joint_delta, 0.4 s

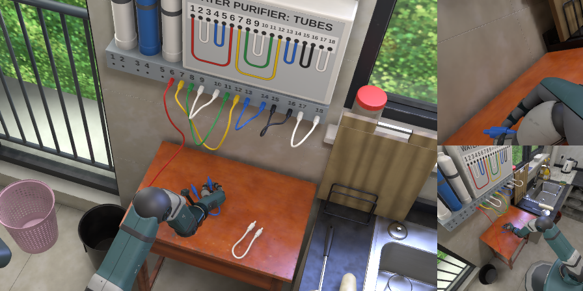R joints 6 49 111 -50 76, 719 -38 34, 76 50 -41, 54 -84 -3, 3, tips 15 34 125, 16 59 126, 7 45 63. Torso joints 513. Base. Camera -333 -455 1649, 59 22 -78, 40 -91 4

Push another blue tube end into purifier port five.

R500475531484485497t501514496i502488496m500500500 B500500500
